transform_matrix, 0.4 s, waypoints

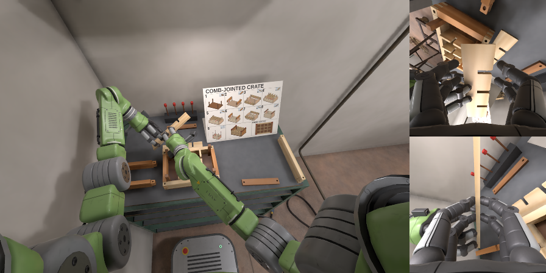R 567 94 200, 87 30 -38, -18 -54 -82, 2, tips 19 -8 147, 18 10 147, -18 9 146, -18 -9 146. L 567 157 179, -18 -54 -82, 87 30 -39, 69, tips 18 42 146, 18 -42 146, -18 -42 146, -18 42 146. Base. Head -6 54. Camera 107 -7 795, 58 -6 -81, -11 -99 0
right matrix: 0.453 -0.176 0.874 0.567 -0.788 -0.538 0.300 0.094 0.417 -0.825 -0.382 0.200; gripper: 0.002; thumb: 0.019 -0.008 0.147; index: 0.018 0.010 0.147; middle: -0.018 0.009 0.146; ring: -0.018 -0.009 0.146
left matrix: -0.454 0.873 -0.178 0.567 0.785 0.297 -0.544 0.157 -0.422 -0.386 -0.820 0.179; gripper: 0.069; thumb: 0.018 0.042 0.146; index: 0.018 -0.042 0.146; middle: -0.018 -0.042 0.146; ring: -0.018 0.042 0.146
base: 0.000 0.000 0.000
head: -0.106 0.943

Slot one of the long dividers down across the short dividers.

right matrix: 0.402 -0.496 0.770 0.537 -0.842 -0.531 0.097 0.078 0.361 -0.687 -0.631 0.207; gripper: 0.000; thumb: 0.019 0.008 0.138; index: 0.018 -0.015 0.134; middle: -0.018 -0.012 0.135; ring: -0.018 0.012 0.135
left matrix: -0.450 0.877 -0.169 0.566 0.790 0.303 -0.532 0.186 -0.416 -0.373 -0.830 0.198; gripper: 0.068; thumb: 0.018 0.042 0.147
base: 0.000 0.000 0.001
head: -0.104 0.943
